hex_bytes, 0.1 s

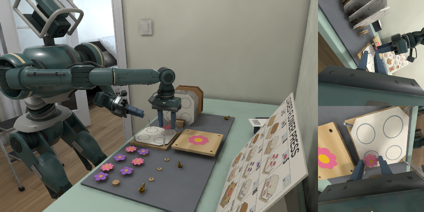R 18 409 917, 0 100 1, -91 -1 42, 43. L -97 393 1016, 91 25 -33, -3 -77 -64, 19. Base. Camera 1232, -1 33 94, 100 4 0

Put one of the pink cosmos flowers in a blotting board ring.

7F4805855800800800A0C84B7CF81A7D081F8D1D16800800800
